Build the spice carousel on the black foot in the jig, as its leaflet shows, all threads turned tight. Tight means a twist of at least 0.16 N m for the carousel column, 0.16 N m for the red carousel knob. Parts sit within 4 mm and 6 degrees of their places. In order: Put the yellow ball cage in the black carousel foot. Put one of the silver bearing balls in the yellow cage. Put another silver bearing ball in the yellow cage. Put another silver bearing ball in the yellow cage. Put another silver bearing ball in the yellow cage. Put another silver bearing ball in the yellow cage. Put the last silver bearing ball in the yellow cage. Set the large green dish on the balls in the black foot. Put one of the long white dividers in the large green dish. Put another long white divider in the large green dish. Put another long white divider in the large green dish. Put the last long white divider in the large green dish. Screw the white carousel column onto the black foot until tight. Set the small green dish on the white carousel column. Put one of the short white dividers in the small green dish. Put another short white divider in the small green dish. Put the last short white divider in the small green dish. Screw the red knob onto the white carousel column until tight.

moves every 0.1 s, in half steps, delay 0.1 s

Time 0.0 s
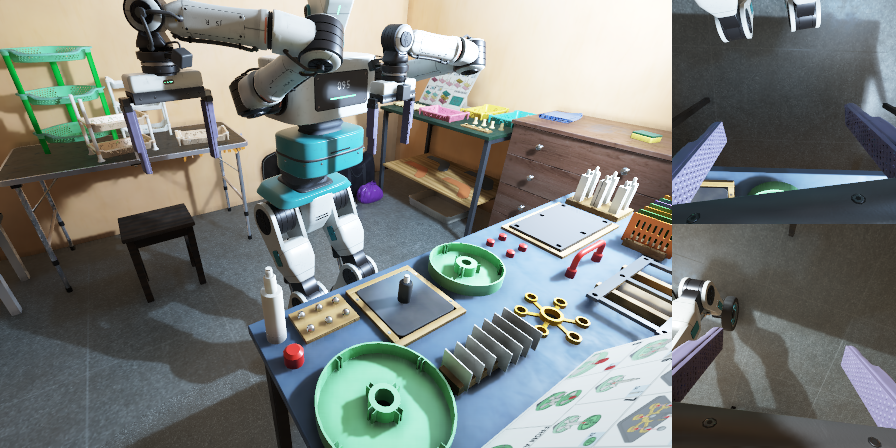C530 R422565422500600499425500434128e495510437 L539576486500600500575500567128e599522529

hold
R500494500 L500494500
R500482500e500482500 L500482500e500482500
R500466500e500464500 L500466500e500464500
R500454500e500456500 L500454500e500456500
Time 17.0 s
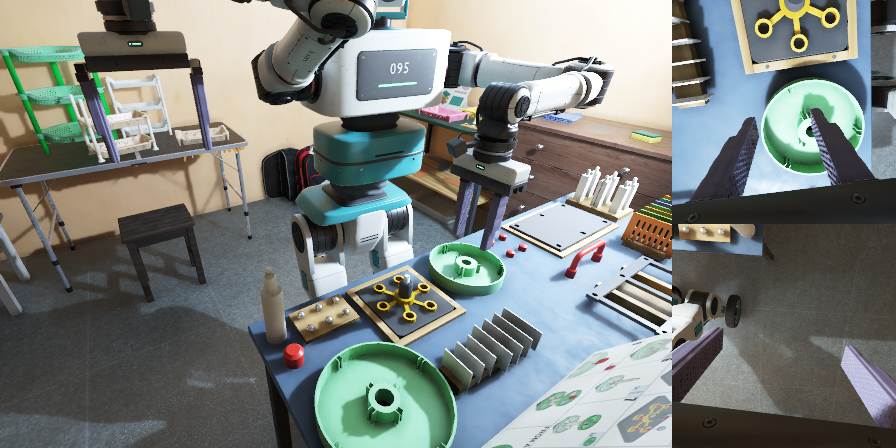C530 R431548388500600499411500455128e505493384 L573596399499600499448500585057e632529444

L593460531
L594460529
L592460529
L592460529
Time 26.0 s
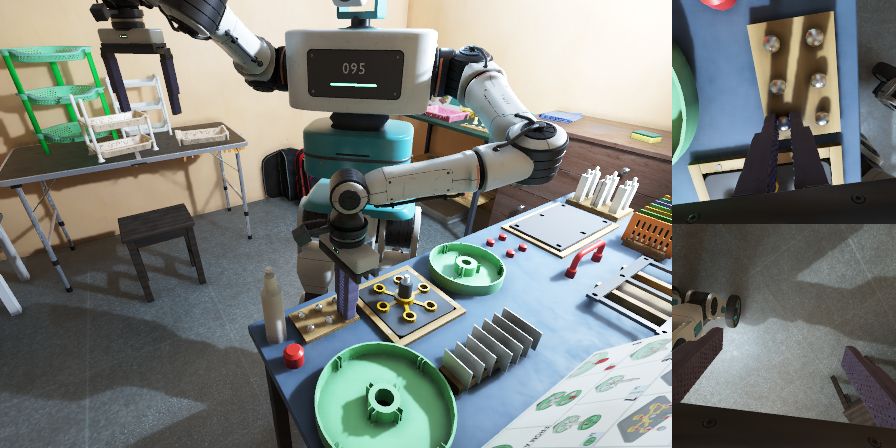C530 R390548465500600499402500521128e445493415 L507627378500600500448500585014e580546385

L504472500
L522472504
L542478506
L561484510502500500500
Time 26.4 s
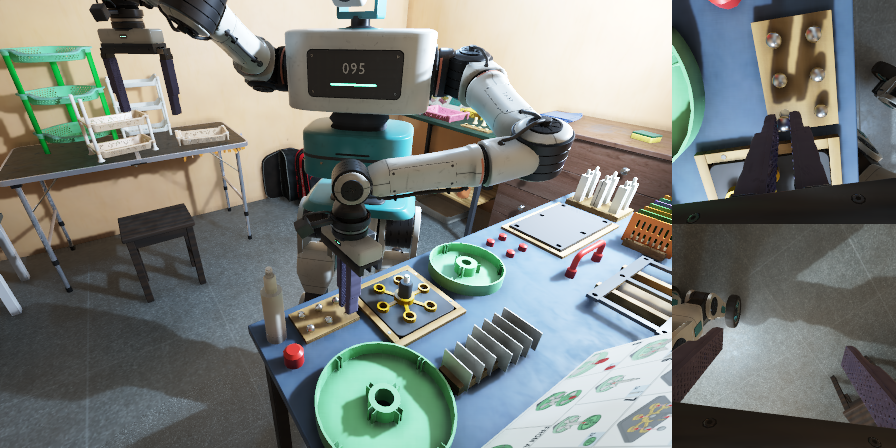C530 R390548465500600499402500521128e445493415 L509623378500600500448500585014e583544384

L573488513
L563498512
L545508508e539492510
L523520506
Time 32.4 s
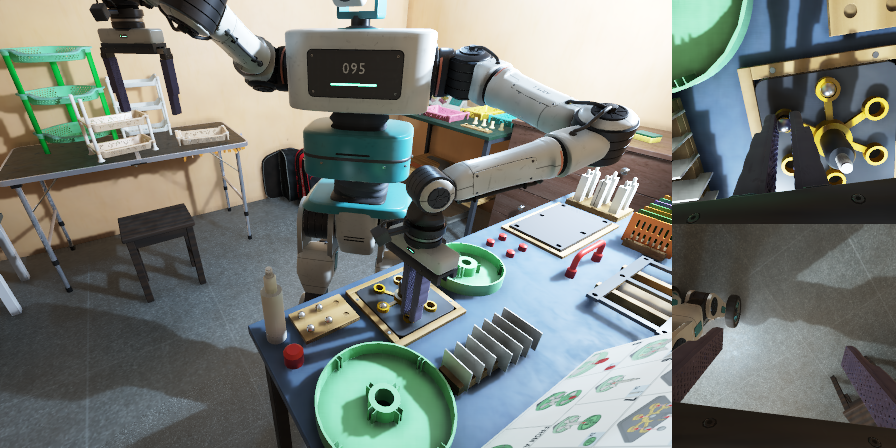C530 R390548465500600499402500521128e445493415 L538625374500600500448500585014e610541392

L500500500500500500514
hold
hold
hold
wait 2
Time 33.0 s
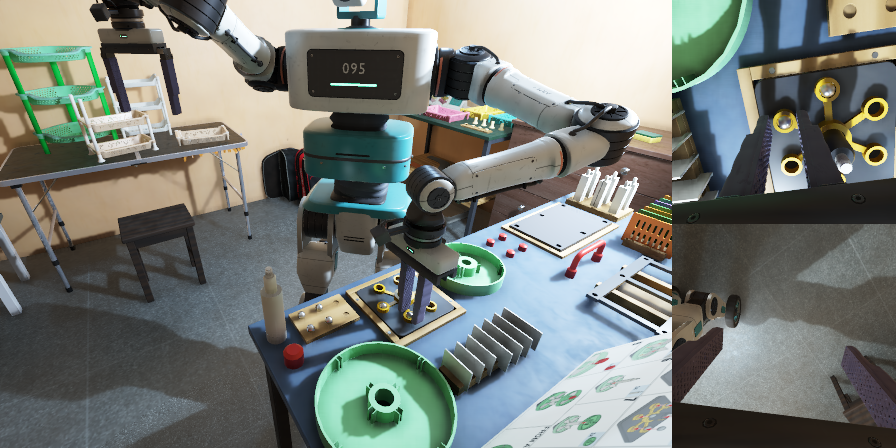C530 R390548465500600499402500521128e445493415 L538625374500600500448500585028e610541392

hold
hold
L494484499
L484470498
L456476498
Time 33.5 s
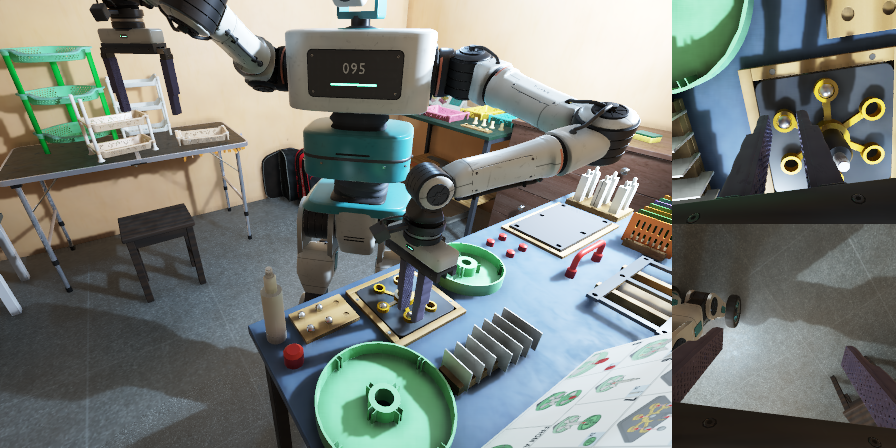C530 R390548465500600499402500521128e445493415 L537622374499600500448500585028e610540391

L428490499
L404496497
L394498496
L392500496
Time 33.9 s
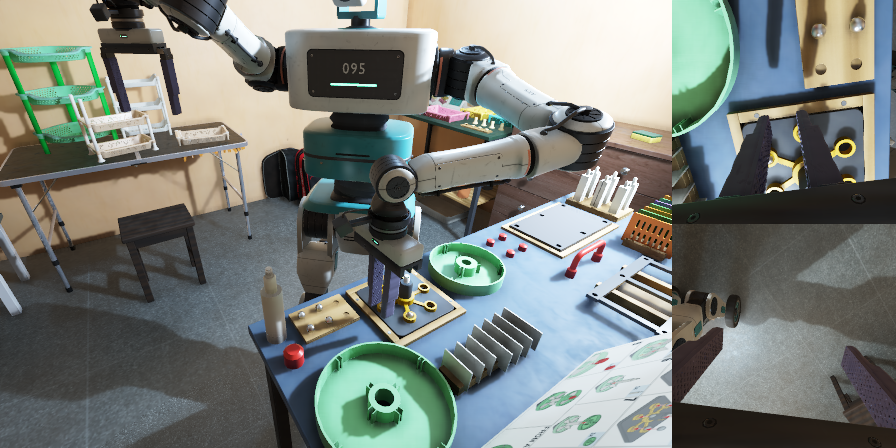C530 R390548465500600499402500521128e445493415 L520620373500600500448500585028e596541386

L400502498
L420502498
L444500497
L472500497
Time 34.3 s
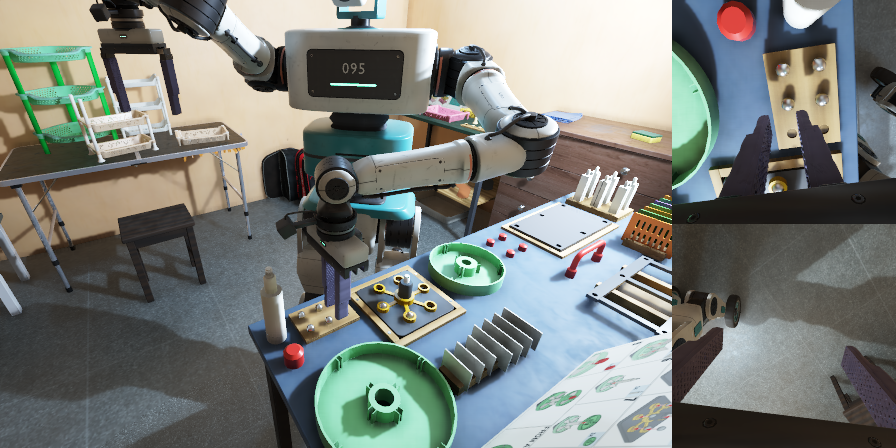C530 R390548465500600499402500521128e445493415 L500620373500600500448500585028e575542384

hold
L500500500
hold
L500502500
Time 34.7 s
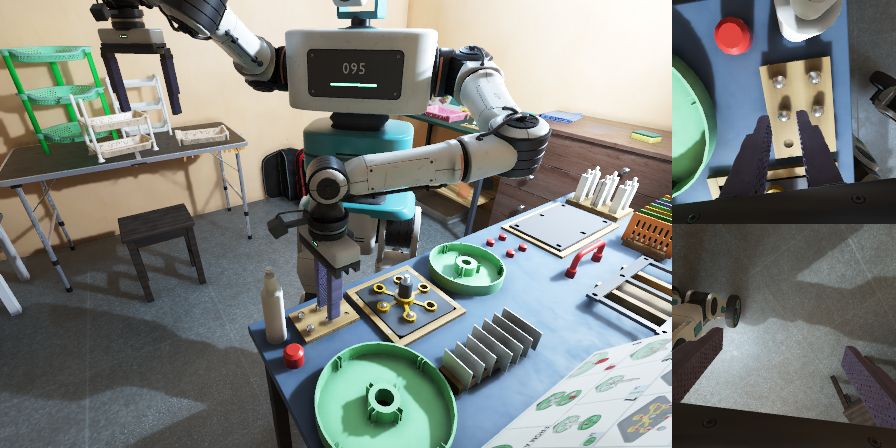C530 R390548465500600499402500521128e445493415 L498620373500600500448500585028e572543384

L500514500
L502528500
L502534500
L500532500
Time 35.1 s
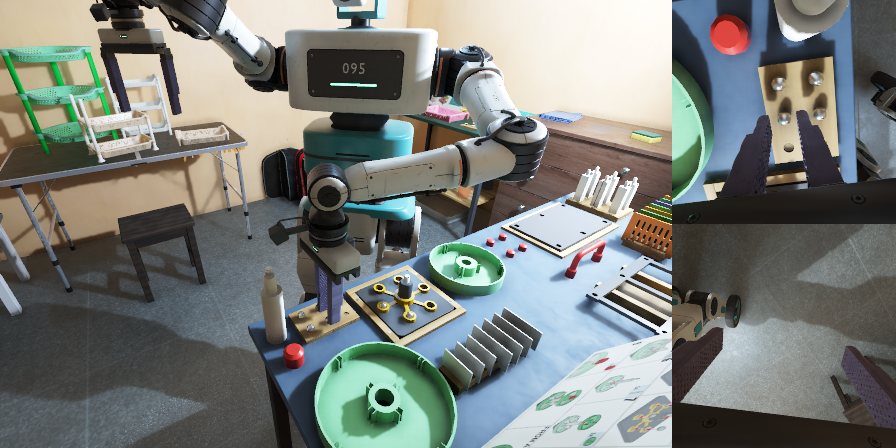C530 R390548465500600499402500521128e445493415 L498624373500600500448500585028e572544384

L500518500
L500506500
hold
L500500500500500500480
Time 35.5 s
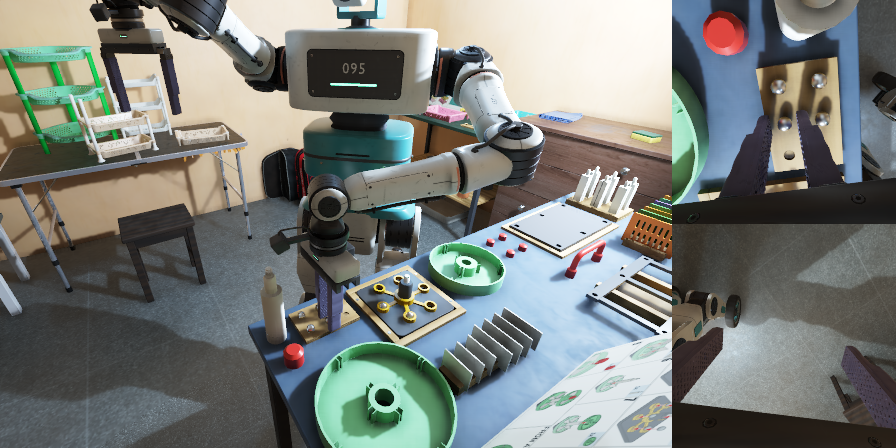C530 R390548465500600499402500521128e445493415 L498627373500600500448500585028e571546385

hold
hold
hold
hold
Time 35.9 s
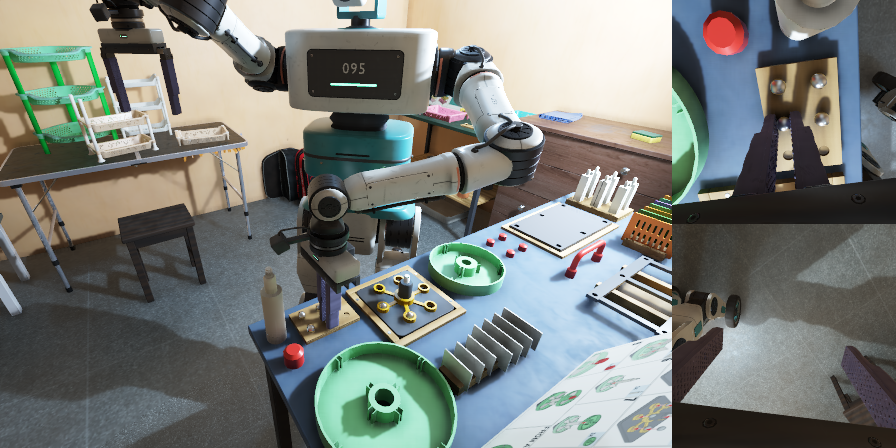C530 R390548465500600499402500521128e445493415 L498627373500600500448500585014e571546385

hold
L506482501
L516466504
L541460508
L569464511
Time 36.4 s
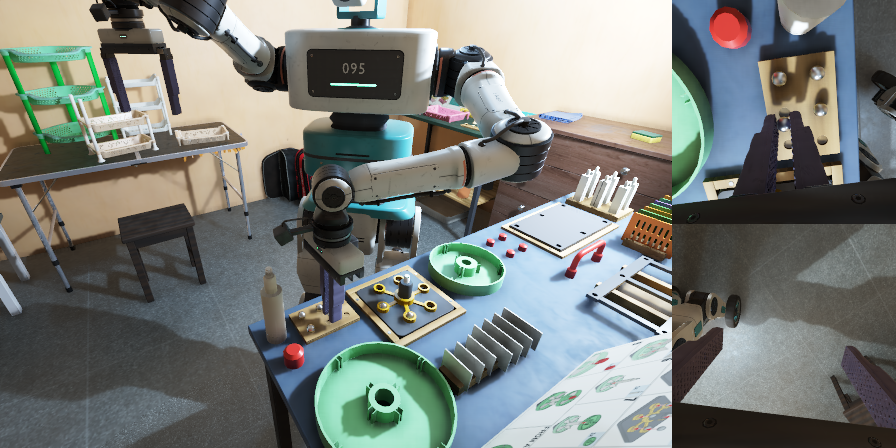C530 R390548465500600499402500521128e445493415 L501623373499600500448500585014e574544384

L587464514
L595460517e594470509
L597460517e595470517
L597462517e594474525
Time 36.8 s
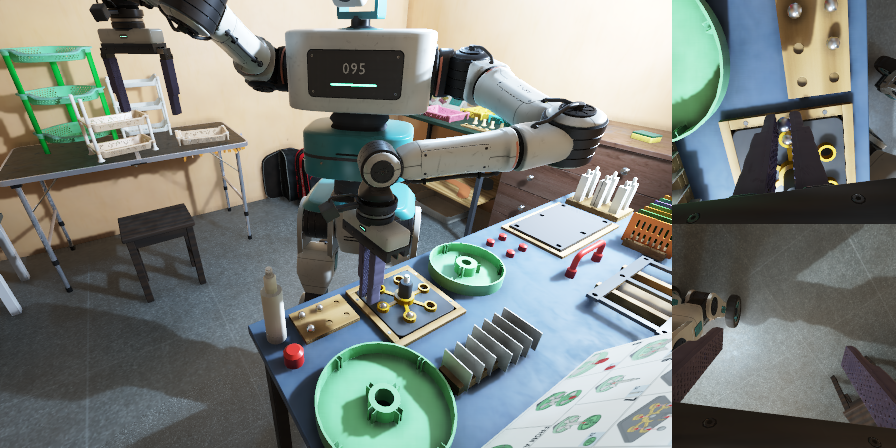C530 R390548465500600499402500521128e445493415 L520614377499600499448500585014e592539385

L599470518e593476533
L599482516
L589508515
L571530513
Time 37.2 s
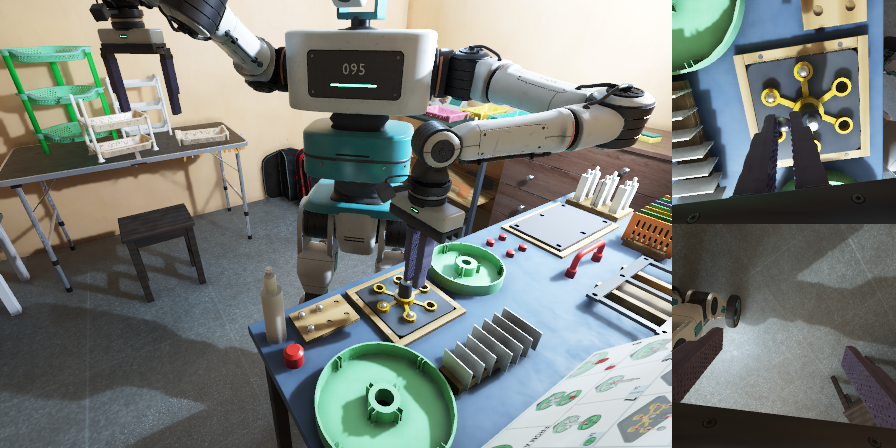C530 R390548465500600499402500521128e445493415 L542609380499600499448500585014e614534393

L543538508
L520538504
L508540501
L502538498
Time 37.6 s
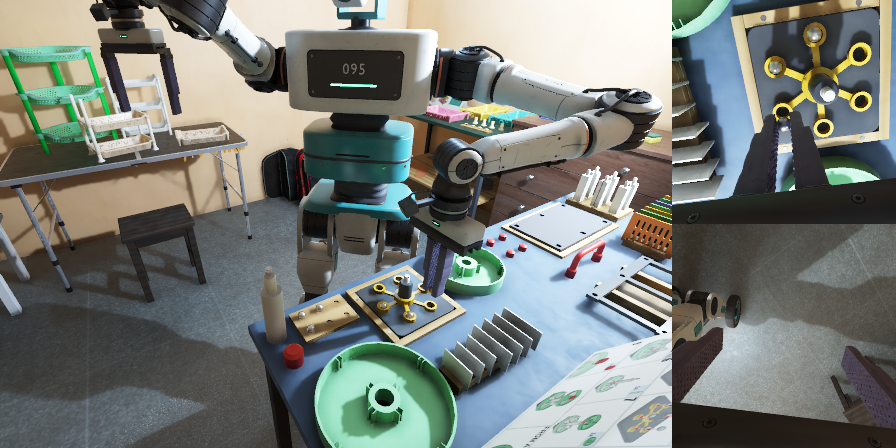C530 R390548465500600499402500521128e445493415 L550617382500600500448500585014e622536399

L500536500
L498532500
L500520500
hold
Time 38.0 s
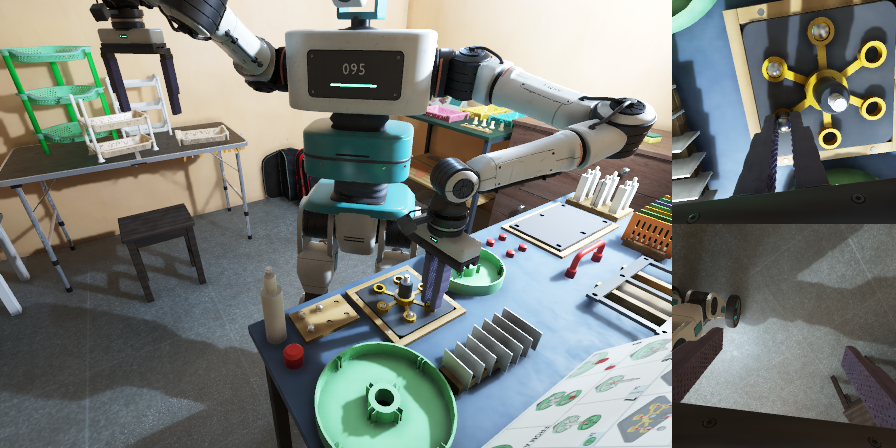C530 R390548465500600499402500521128e445493415 L550625382500600500448500585014e621540399

hold
hold
L500500500500500500514
hold
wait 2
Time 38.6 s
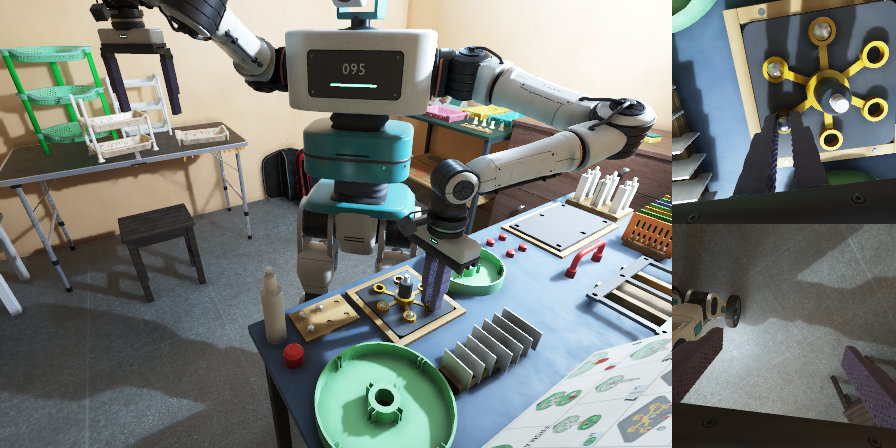C530 R390548465500600499402500521128e445493415 L550625382500600500448500585014e621540399

hold
hold
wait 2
L500482500
L498460500
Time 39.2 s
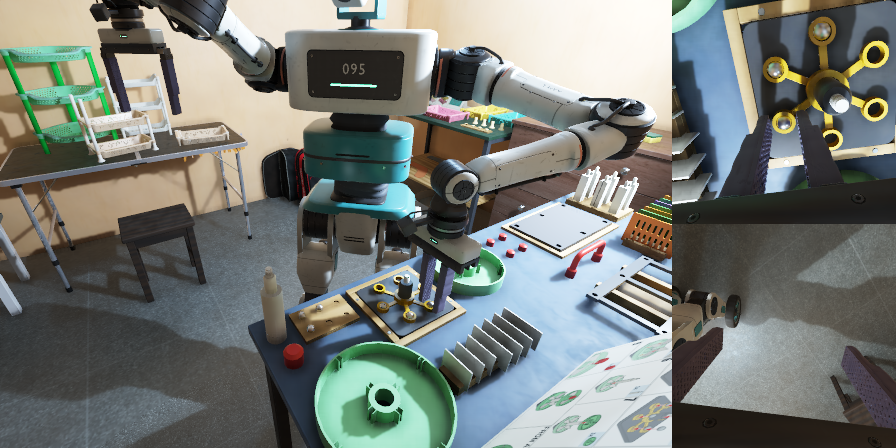C530 R390548465500600499402500521128e445493415 L550625382500600500448500585028e621540399

L494438499
L488430501e493464489
L462442500e472474475
L436466500
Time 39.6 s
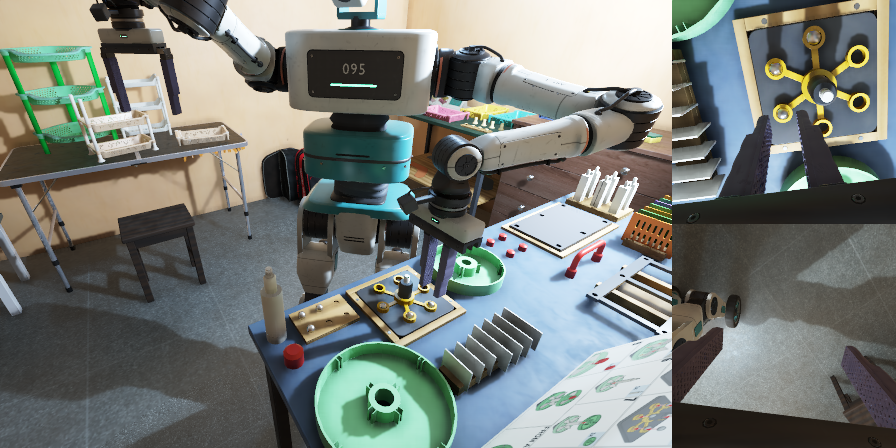C530 R390548465500600499402500521128e445493415 L549613382499600499448500585028e622535398

L416490500
L404508499
L400520498
L402526498
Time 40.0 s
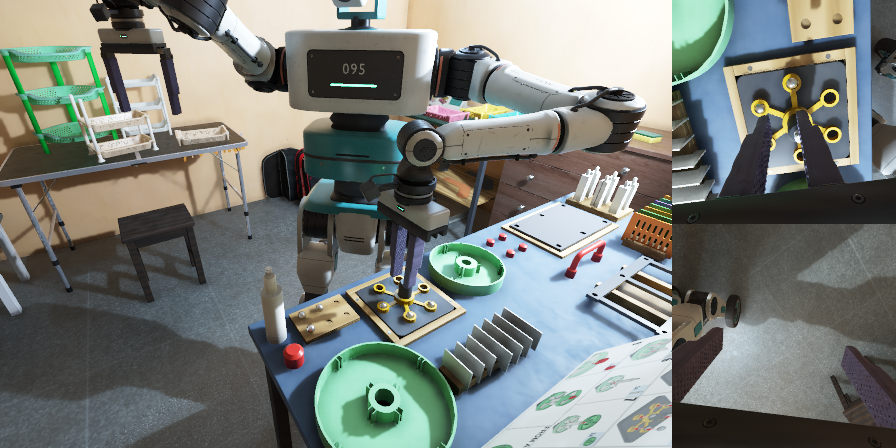C530 R390548465500600499402500521128e445493415 L531609382500600500448500585028e606535389

L402528498
L402528498
L405528501
L414526500
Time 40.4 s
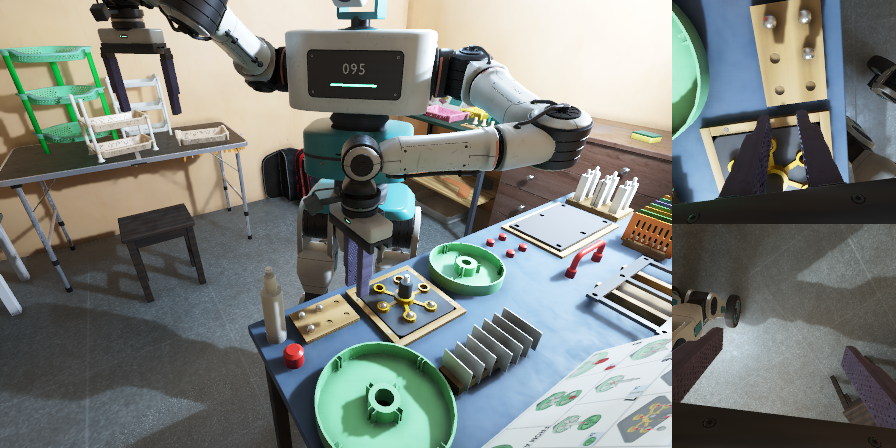C530 R390548465499600499402500521128e445493415 L509615381501600500448500585028e584540384

L432522497
L454516498
L478508500
hold
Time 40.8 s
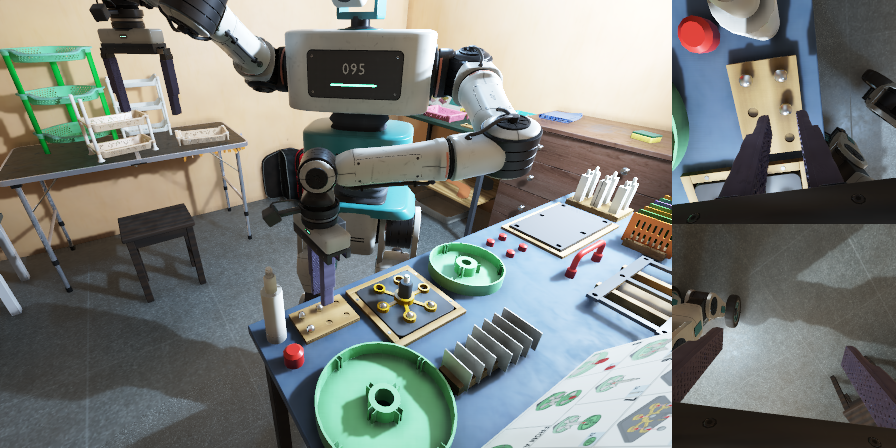C530 R390548465500600499402500521128e445493415 L494620381500600500448500585028e568543384

hold
L500500498
hold
L500512498
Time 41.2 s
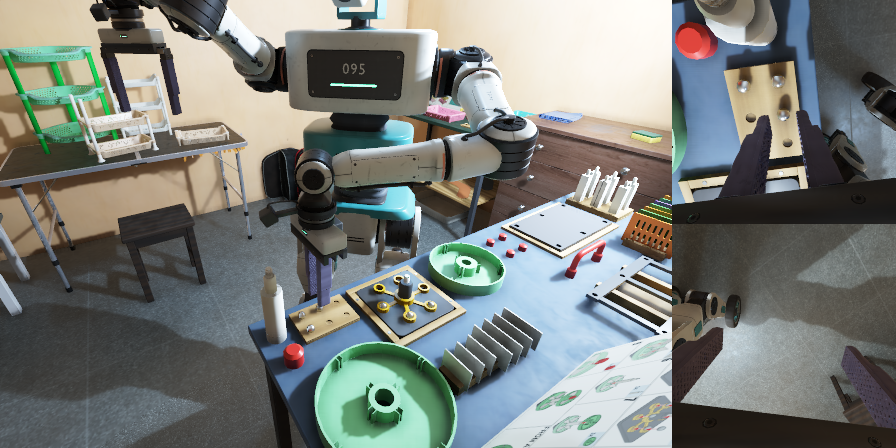C530 R390548465500600499402500521128e445493415 L493620381500600500448500585028e568543384

L500526498
L500534500
L502532500
L500520500
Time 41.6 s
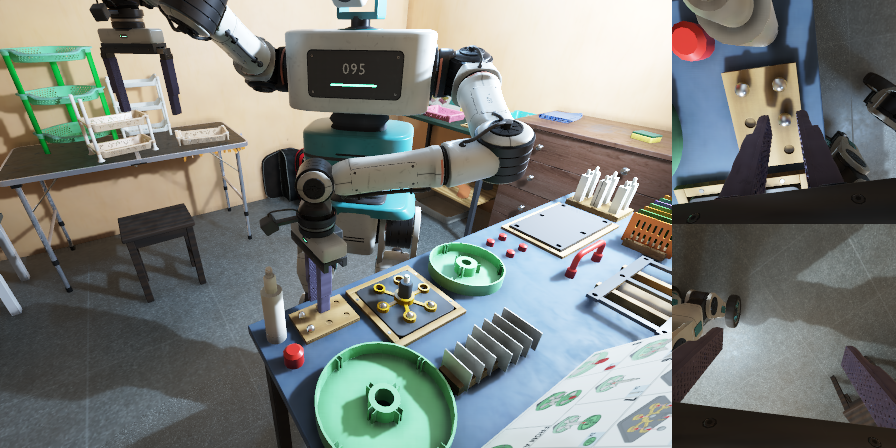C530 R390548465500600499402500521128e445493415 L493625381500600500448500585028e568546385

hold
hold
L500500500500500500479
hold
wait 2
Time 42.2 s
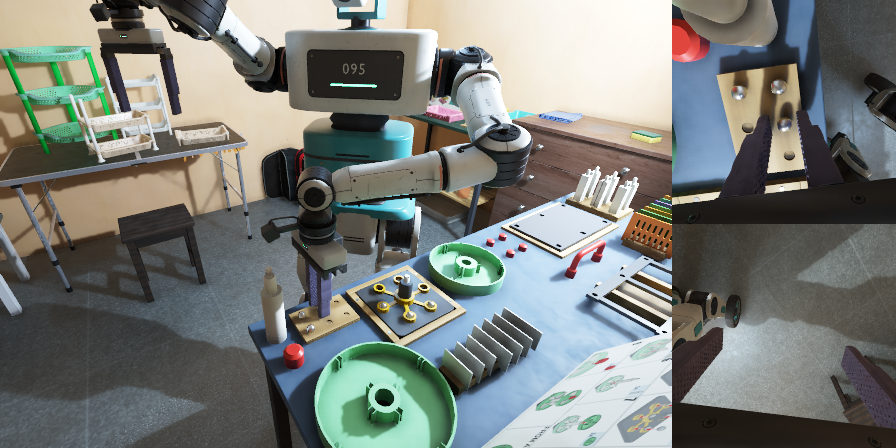C530 R390548465500600499402500521128e445493415 L493627381500600500448500585028e567547385

hold
hold
hold
hold
L506484501
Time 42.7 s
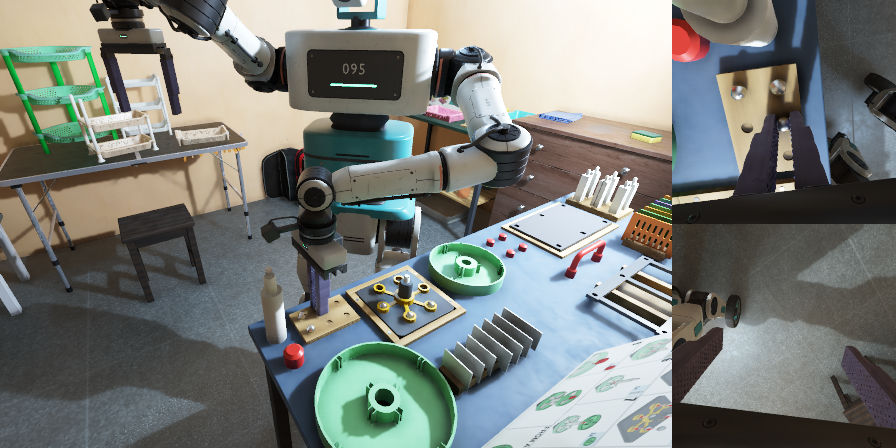C530 R390548465500600499402500521128e445493415 L493627381500600500448500585014e567547385

L514468503
L537462510
L561462516e563472492
L580462520
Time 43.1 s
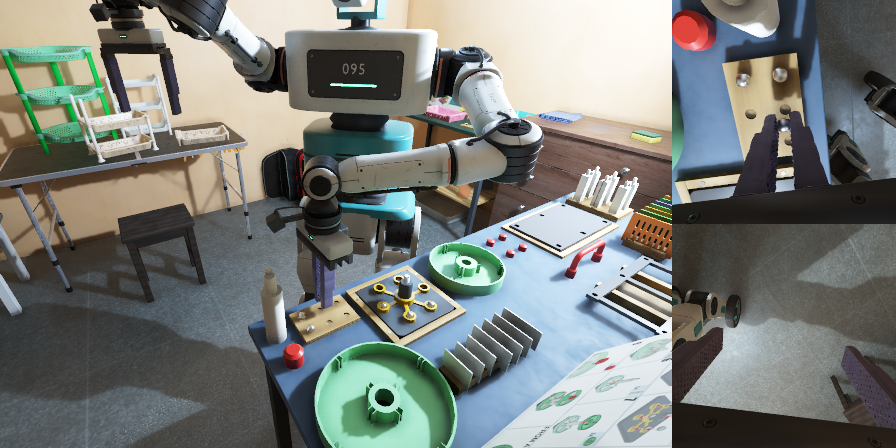C530 R390548465500600499402500521128e445493415 L497622382500600499448500585014e572544384

L588462523
L590462525
L590462523
L592464523
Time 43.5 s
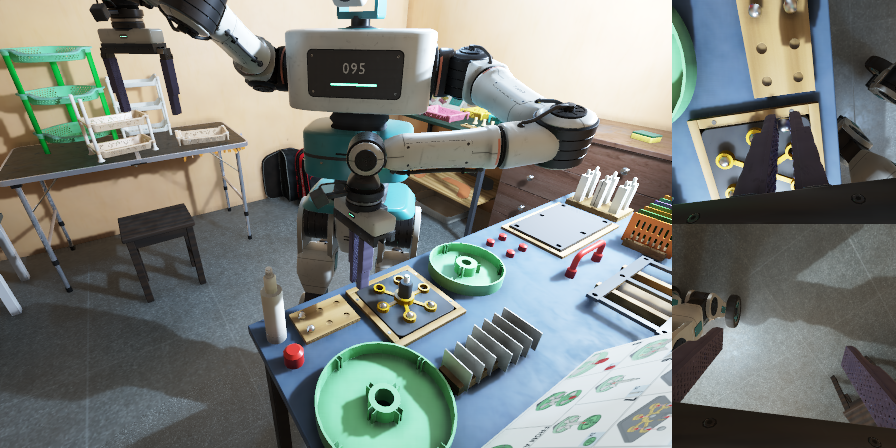C530 R390548465500600499402500521128e445493415 L516613387499600499448500585014e591539385

L594470523
L594486525
L592506525
L576526519
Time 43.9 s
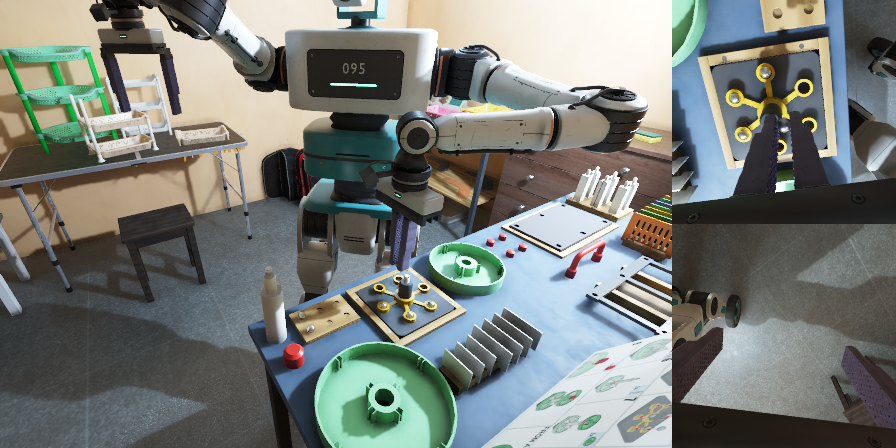C530 R390548465500600499402500521128e445493415 L536607392499600499448500585014e612535392

L555536513
L531540509
L514538503
L506538501
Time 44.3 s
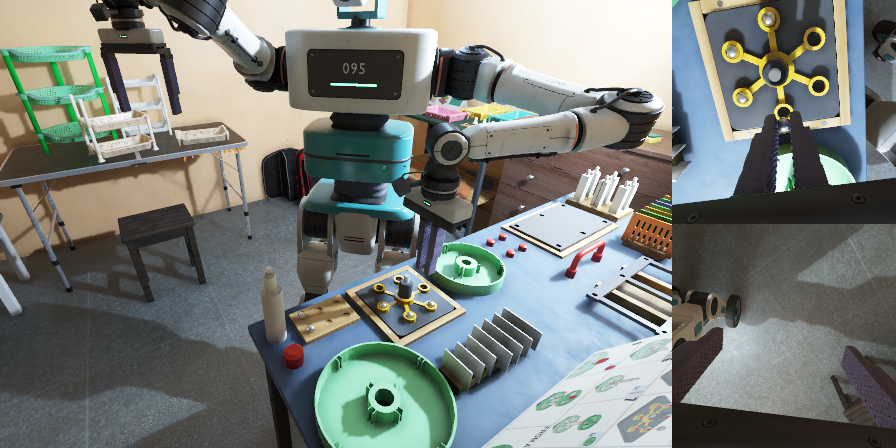C530 R390548465500600499402500521128e445493415 L549614395500600500448500585014e624537400

L502536500
L498534500e494510497
L500530500e494506497
L500518498
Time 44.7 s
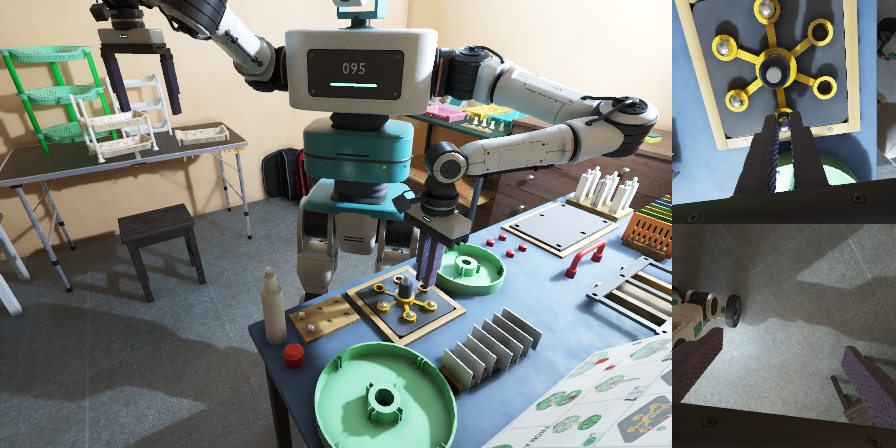C530 R390548465500600499402500521128e445493415 L550622396500600500448500585014e623540400

hold
hold
L500500500500500500515
hold
hold
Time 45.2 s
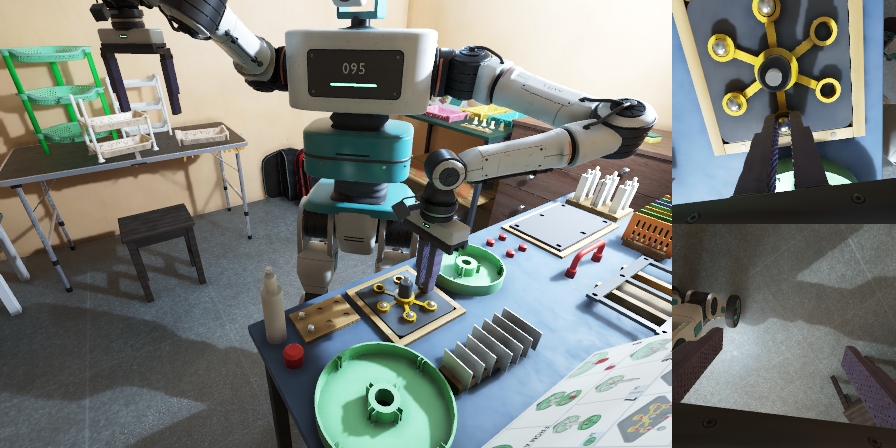C530 R390548465500600499402500521128e445493415 L550625395500600500448500585014e623540400

hold
hold
hold
hold
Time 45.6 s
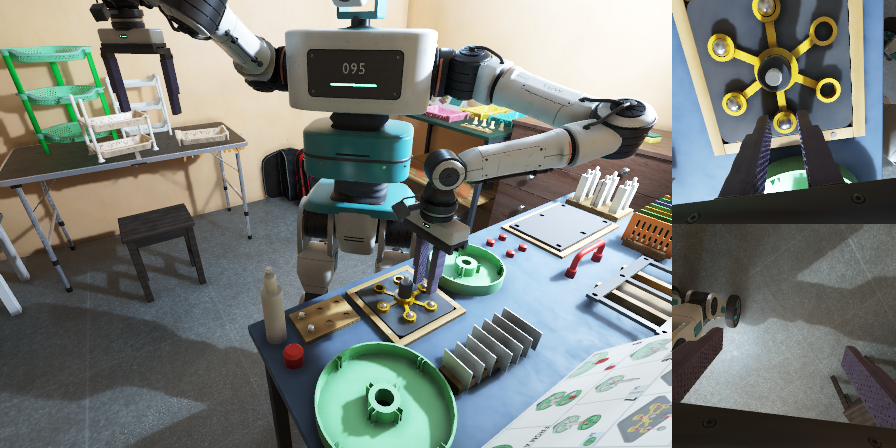C530 R390548465500600499402500521128e445493415 L550625395500600500448500585029e623540400

hold
L500478500
L498456500
L490440497
L477432490
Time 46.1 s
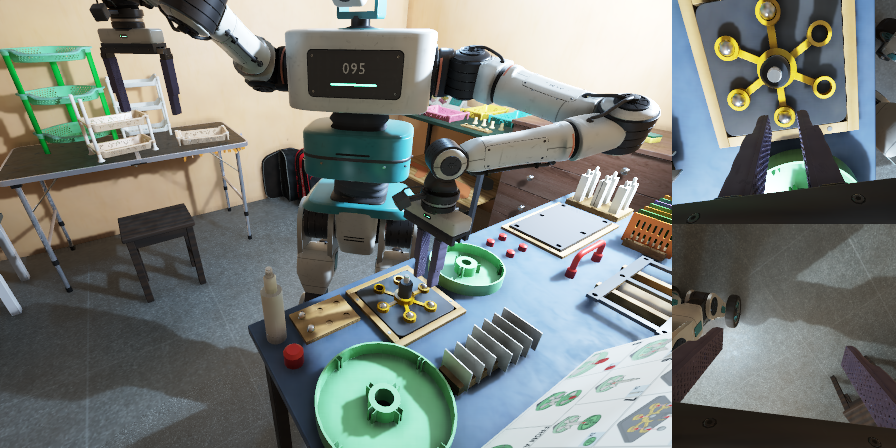C530 R390548465500600499402500521128e445493415 L549618395500600500448500585029e623538400

L448446475
L421468462
L406492457
L402508454e402502454
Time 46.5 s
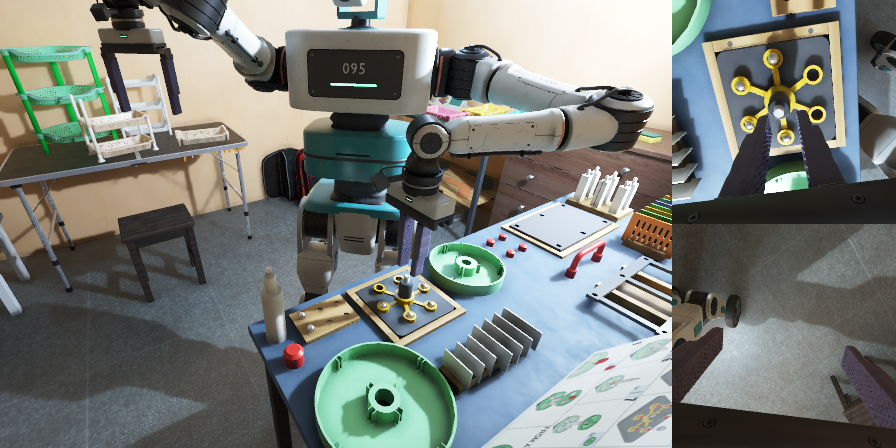C530 R390548465500600499402500521128e445493415 L536608389500600500448500585029e614535393

L402520454
L402526452
L404528454
L404528454
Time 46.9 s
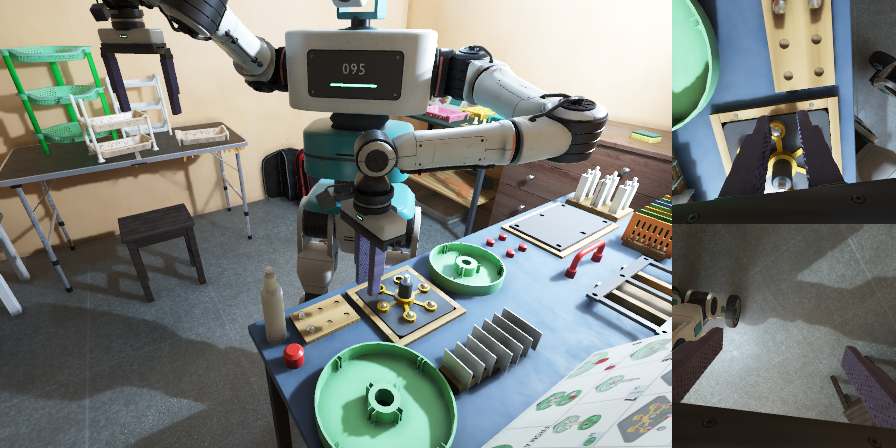C530 R390548465499600499402500521128e445493415 L514613379501600501448500585029e591537384

L406530455
L412528457
L429522465
L452516475
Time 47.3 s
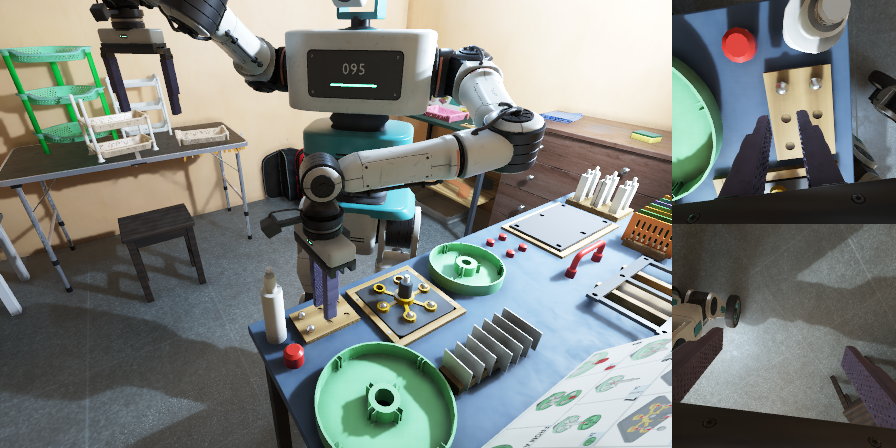C530 R390548465499600499402500521128e445493415 L495618370501600501448499585029e569541384

L477510486
L495504493
hold
hold
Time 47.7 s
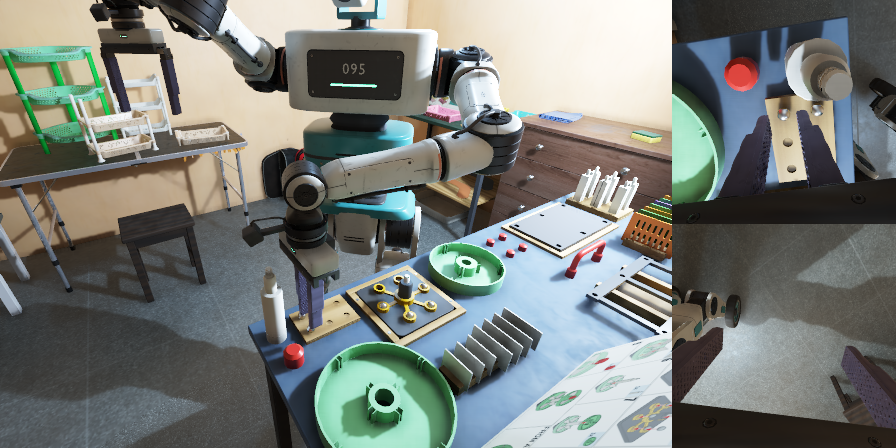C530 R390548465500600499402500521128e445493415 L490620367500600500448500585029e562542385

hold
L500516498
L500530498
L498534500
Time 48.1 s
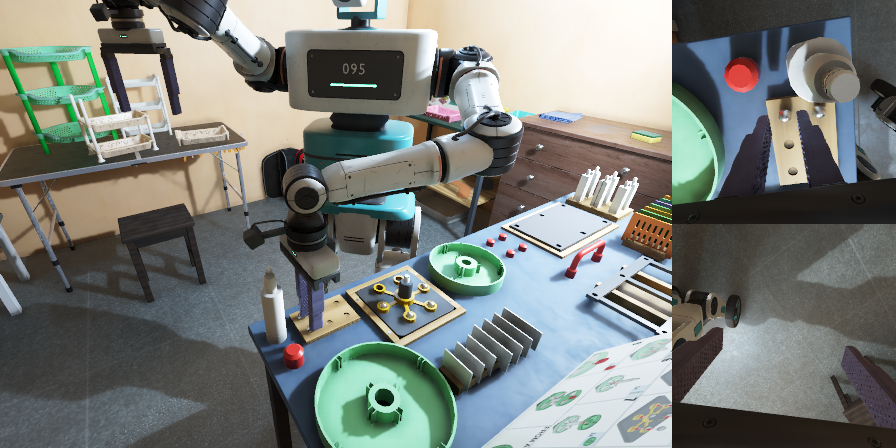C530 R390548465500600499402500521128e445493415 L490622367500600500448500585029e562542385

L498530500
L500520500
hold
hold
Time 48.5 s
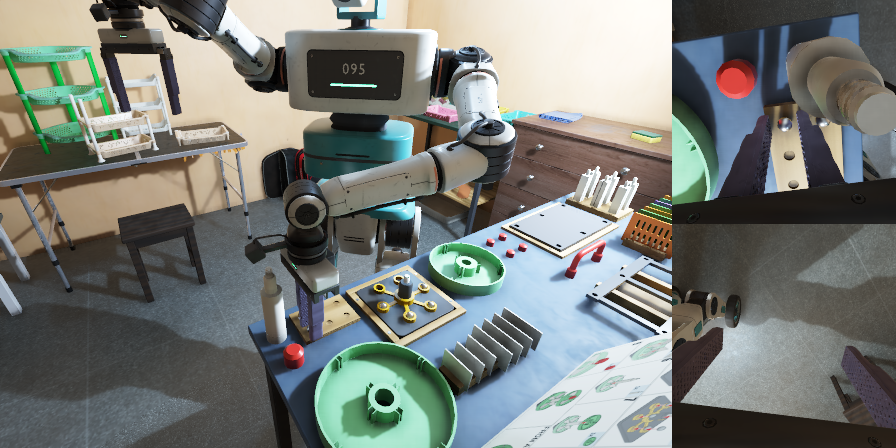C530 R390548465500600499402500521128e445493415 L490628367500600500448500585029e561545386

L500498500500500500479
hold
L500500500
hold
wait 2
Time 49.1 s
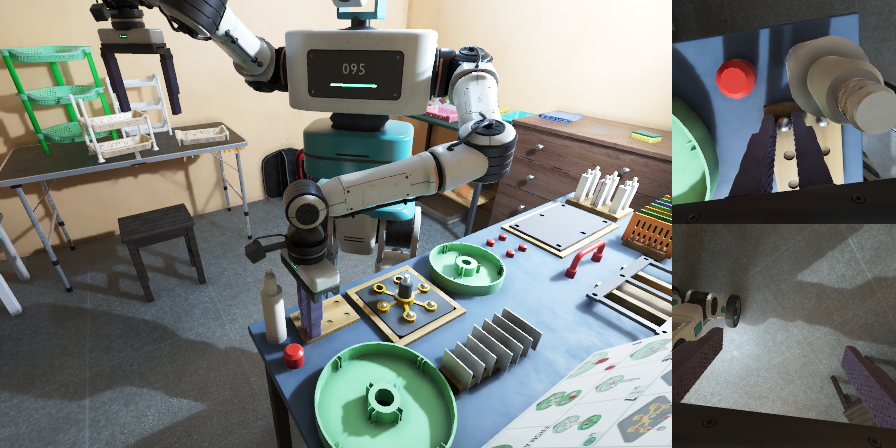C530 R390548465500600499402500521128e445493415 L490627367500600500448500585015e561545386

hold
hold
L502484502
L508472505
L526474519
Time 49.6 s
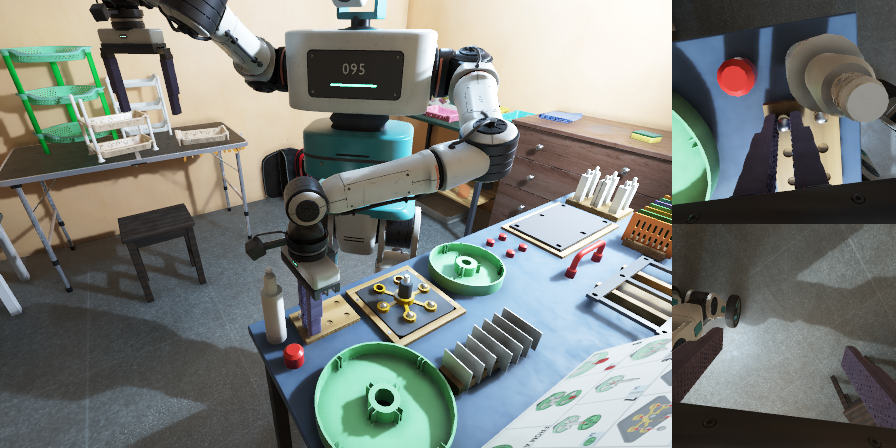C530 R390548465500600499402500521128e445493415 L490625367500600500448500585014e562545385

L549484537
L570490549
L581490558
L586490565
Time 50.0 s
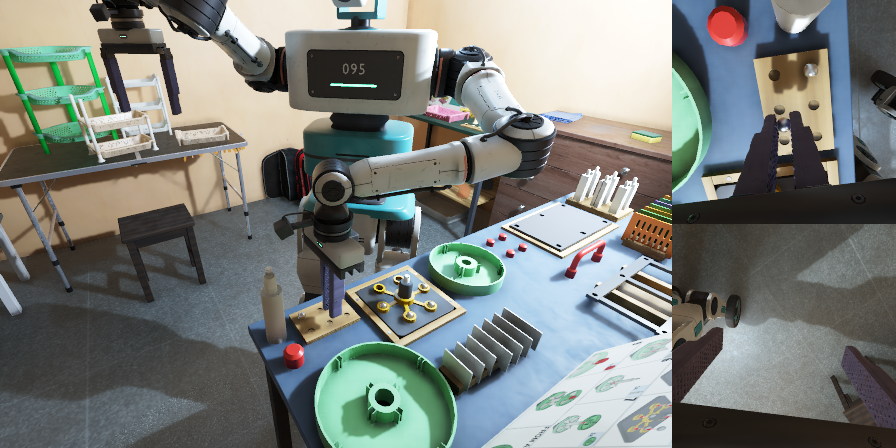C530 R390548465500600499402500521128e445493415 L502622376499600499448500585014e574543384

L588490567
L588490567
L588492565
L585496560
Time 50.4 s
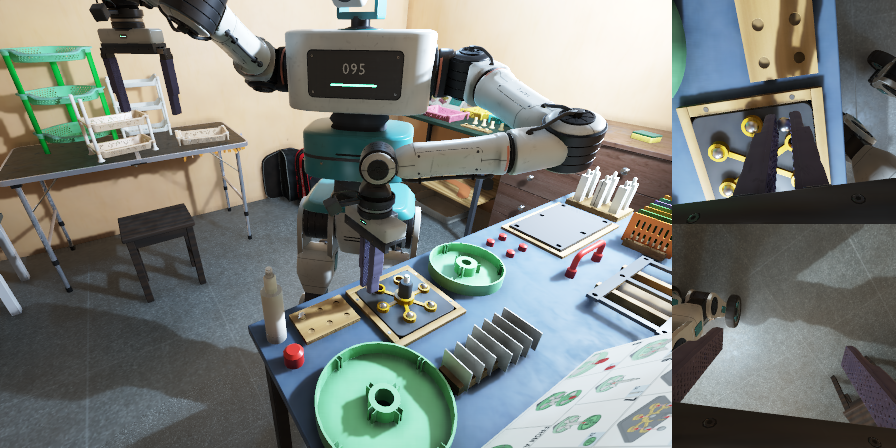C530 R390548465500600499402500521128e445493415 L521619390499600499448500585014e594541386

L577500556
L556510544
L535518528
L519526514
